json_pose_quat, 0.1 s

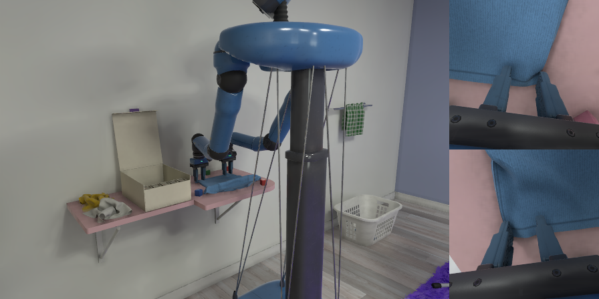R 584 -127 21, 0 0 -100, 0 100 0, 34. L 581 75 21, 0 0 -100, 0 100 0, 37. Base. Camera -892 1002 556, 78 -59 -21, -60 -80 -1
{"right": {"position": [0.584, -0.127, 0.021], "rotation": [0.000, 0.002, -1.000, 0.002], "gripper": 0.034}, "left": {"position": [0.581, 0.075, 0.021], "rotation": [0.001, -0.001, 1.000, 0.002], "gripper": 0.037}, "base": [0.000, 0.000, 0.000]}

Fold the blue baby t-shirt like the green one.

{"right": {"position": [0.584, -0.127, 0.015]}, "left": {"position": [0.581, 0.075, 0.015], "rotation": [0.000, -0.001, 1.000, 0.002], "gripper": 0.036}}
